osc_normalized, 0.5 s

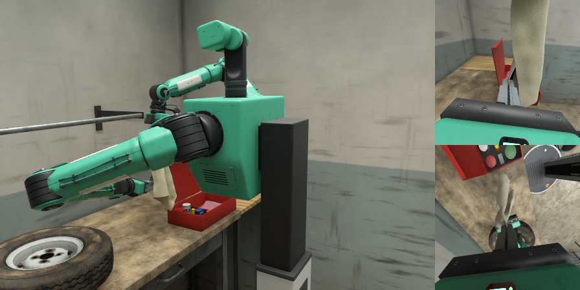R 492 -75 423, 3 20 -98, -98 17 1, 2. L 525 -68 241, 3 -98 -17, -99 -1 -10, 2. Base. Camera -490 971 656, 53 -83 -17, -84 -54 -2

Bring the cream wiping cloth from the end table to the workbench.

[-0.022, -0.004, -0.006, -0.031, 0.001, 0.195, 1.00, -0.019, 0.034, 0.004, 0.016, 0.015, -0.117, 0.98, 0.000, 0.000, 0.000]
